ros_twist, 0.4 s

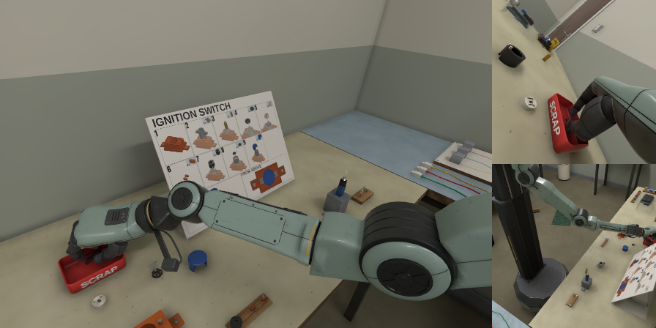R 796 437 30, 43 26 -86, 38 82 43, 4, tips 20 40 148, 21 73 150, 8 52 87, -13 49 78. Base. Camera 320 458 508, 63 -58 -52, -65 -76 7

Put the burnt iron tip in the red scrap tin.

twist: {linear: {x: 0.000, y: 0.001, z: 0.023}, angular: {x: 0.00, y: 0.00, z: 0.00}}
gripper: {position: 0.005}
thumb: {thumb_x: 0.000, thumb_y: 0.000, thumb_z: 0.000}
index: {index_x: 0.000, index_y: 0.000, index_z: 0.000}
middle: {middle_x: 0.000, middle_y: 0.000, middle_z: 0.000}
ring: {ring_x: 0.000, ring_y: 0.000, ring_z: 0.000}
cmd_vel: {linear: {x: 0.000, y: 0.000}, angular: {z: 0.000}}
